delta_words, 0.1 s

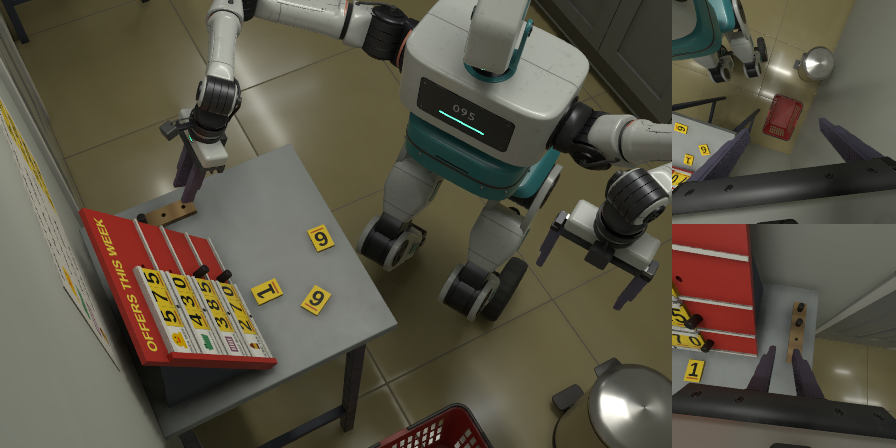R -275 1335 832, -34 92 -18, -46 0 89, 30. L 426 1153 554, 0 100 0, 83 0 -56, 128. Camera 1464, 2 87 49, 100 -2 0

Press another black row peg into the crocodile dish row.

R left 38 down 11 away 7 tipaway 4 tipright 7 L right 0
